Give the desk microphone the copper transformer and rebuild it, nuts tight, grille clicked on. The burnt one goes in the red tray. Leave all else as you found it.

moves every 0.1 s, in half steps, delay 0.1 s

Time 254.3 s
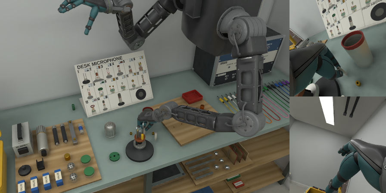C538 R439595478443557440441422481096t515488623i521606624m504606625r487607622e488656572 L505739484490599504589511457000t515464625i516443626m506456568r490458560e600663419

L500510500
L500510500
L500510500
L502498499
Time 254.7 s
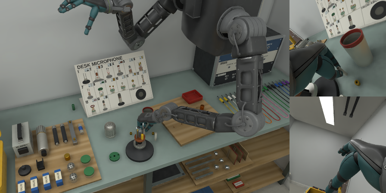C538 R439595478443557440441422481096t515488623i521606624m504606625r487607622e488656572 L505741484489599504589511457000t515464625i516443626m506456568r490458560e600664420

hold
hold
hold
L498500501
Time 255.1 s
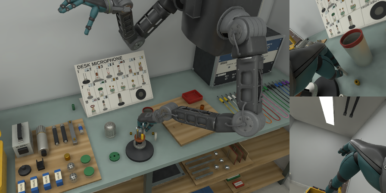C538 R439595478443557440441422481096t515488623i521606624m504606625r487607622e488656572 L505741484490599504590511457000t515463625i516444625m506456568r490458560e600664420

hold
Lt500498499i500502499
Lt500499500i500501500
Lt500502500i500498500
Lt500504500i499496500
Lt500506500i499494500m500500501r500500501
